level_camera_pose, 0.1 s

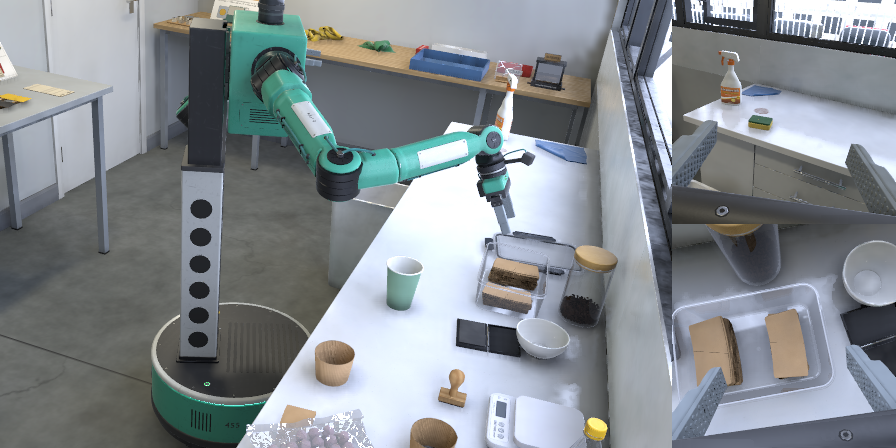R 493 693 1528, 43 88 -19, -33 -4 -94, 102. L -5 592 2597, 100 7 6, 5 8 -100, 110. Base. Camera 920, 5 44 90, 99 -10 0
R623673632543588481467496406102 L499648899600507506505508400110 B500500500

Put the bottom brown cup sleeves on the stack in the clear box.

R620669633554581478468495406107
